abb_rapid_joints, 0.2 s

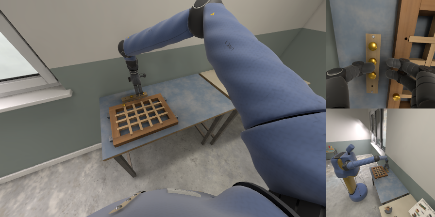R joints 107 0 -121 75 -63 24 -32, 857 138 68, 1 1 -100, -95 -31 -1, 25, tips 0 -25 159, 15 22 160, -15 23 160. Torso joints 629. Base. Head -5 47. Camera 137 -9 644, 67 -6 -74, -8 -100 0
MoveAbsJ [106.9,-0.3,-121.3,75.1,-62.8,23.6,-31.6], vmax, fine, tool0;
g_MoveTo 24.8;
Set_thumb [0.0,-24.5,159.0];
Set_index [15.2,22.5,159.7];
Set_middle [-15.2,23.0,160.3];
Set_torso [629.3];
Set_base [0.0,0.0,0.0];
Set_head [-4.9,47.2];

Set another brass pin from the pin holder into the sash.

MoveAbsJ [106.8,-0.1,-124.1,72.0,-61.3,25.3,-34.4], vmax, fine, tool0;
g_MoveTo 24.7;
Set_thumb [0.0,-25.1,159.2];
Set_index [15.2,22.1,159.7];
Set_middle [-15.2,22.9,160.3];
